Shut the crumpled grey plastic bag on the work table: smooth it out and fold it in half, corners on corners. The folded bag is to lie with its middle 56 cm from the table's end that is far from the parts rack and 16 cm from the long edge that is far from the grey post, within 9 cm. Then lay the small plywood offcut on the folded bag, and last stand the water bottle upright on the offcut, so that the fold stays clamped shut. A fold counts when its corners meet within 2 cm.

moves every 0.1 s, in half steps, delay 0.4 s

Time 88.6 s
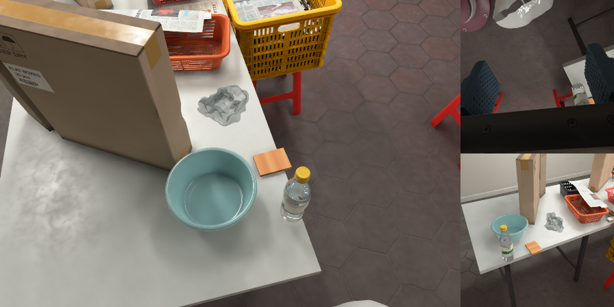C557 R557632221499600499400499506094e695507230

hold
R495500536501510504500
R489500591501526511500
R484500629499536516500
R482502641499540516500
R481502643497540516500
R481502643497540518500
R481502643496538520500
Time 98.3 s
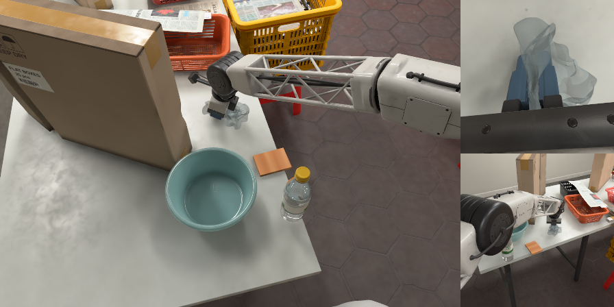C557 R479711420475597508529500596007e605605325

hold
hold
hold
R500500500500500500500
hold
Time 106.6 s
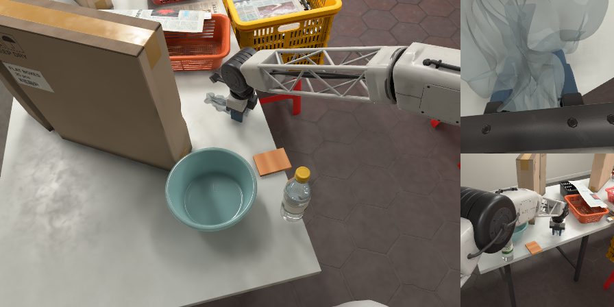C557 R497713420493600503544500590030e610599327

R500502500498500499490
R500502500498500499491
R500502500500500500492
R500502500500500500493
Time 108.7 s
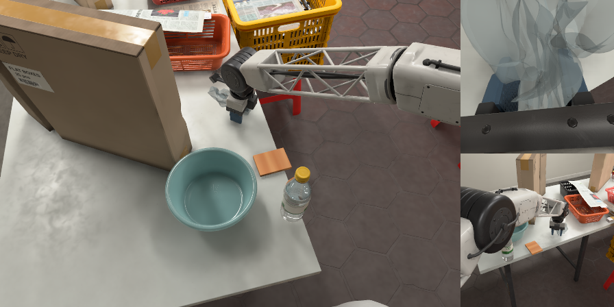C557 R497713420494600503544500590054e610599327

hold
hold
hold
hold
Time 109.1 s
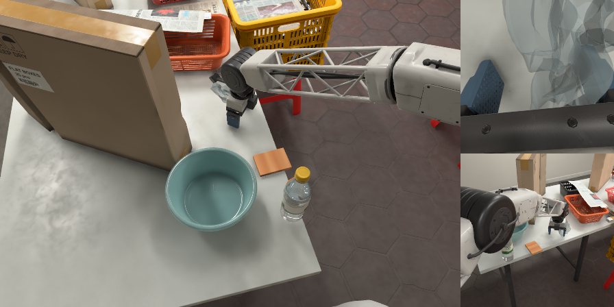C557 R497713420494600503544500590094e610599327

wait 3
R500498500
hold
R500496500
R500470500
R500434500
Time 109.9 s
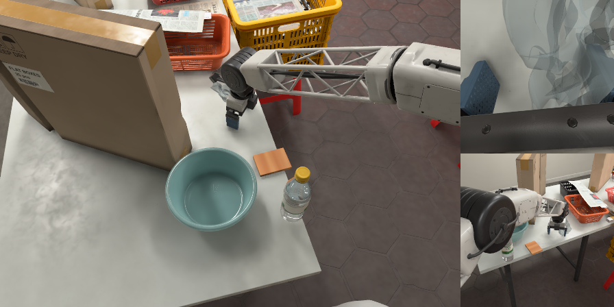C557 R497713420494600503544500590094e610599327

R495412503
R493416504
R483426507503500509500
R473436515510500522500
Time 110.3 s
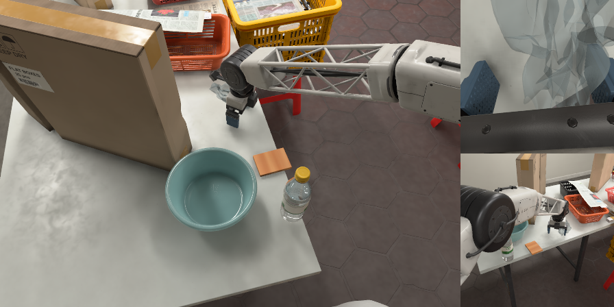C557 R497706420494600503544500590094e611595326

R463452518513498531500
R458456521517498534500
R455454524517498534500
R455458524517498534500
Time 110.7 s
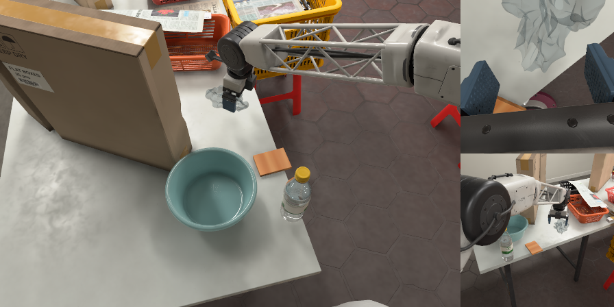C557 R494690422486599506544500590094e614589324

R468470515511500524500
hold
hold
R499502502
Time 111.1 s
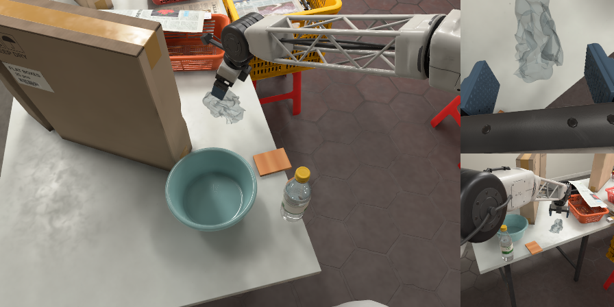C557 R484680427461590518542500591094e616585322

hold
R508502488501494502500
R530506457501482504500
R549510429500474506500
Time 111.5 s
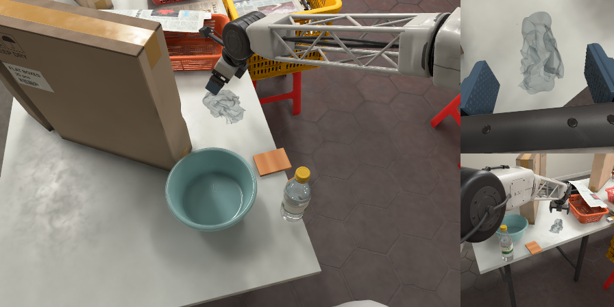C557 R483679427459589519542500591094e616584322

R558512420500470506500
R559512418500470506500
R559510418500470506500e550456459
R559512416500468506500
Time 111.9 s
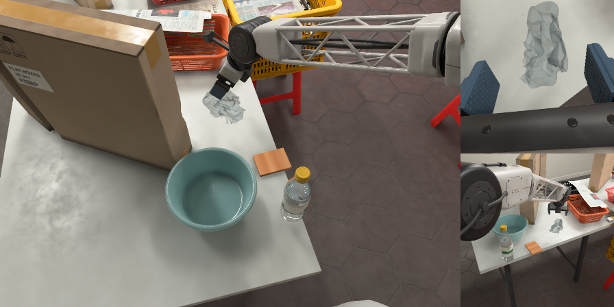C557 R488680419455588515532501595094e621578318

R559512418500468506500
R559512418499468504500
R559510418499468504500
R561512416500468506500
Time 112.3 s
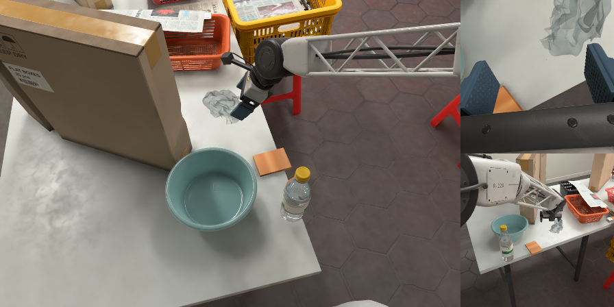C557 R501683402448585505511501599094e632567309

R561512418500470506500
R551510430498474506500
R529504461
R508502488500494500500
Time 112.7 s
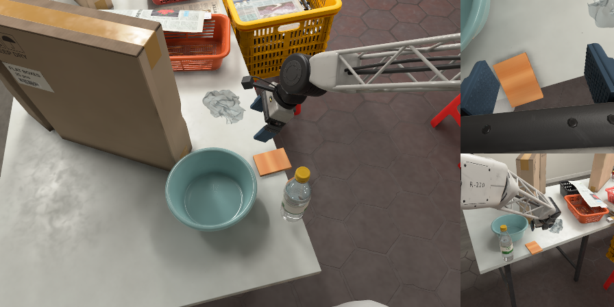C557 R513685385445583493488500599094e641560302

hold
hold
R496532499498498499500
R492564500498496499500
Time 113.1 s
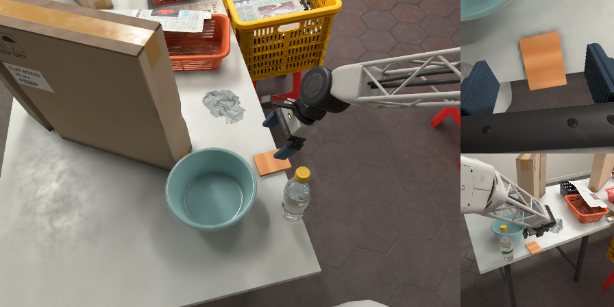C557 R520686375444582487477499597094e646558298

R490580497500494500500
R488570498
R492560500500496500500e481542513
R496554499
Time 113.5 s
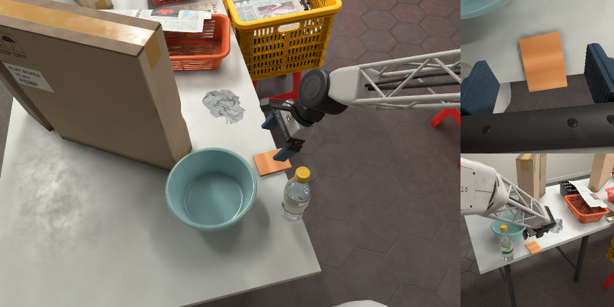C557 R519693375445582485475500597094e643561300

R498540499
R500536500
R500522500
hold
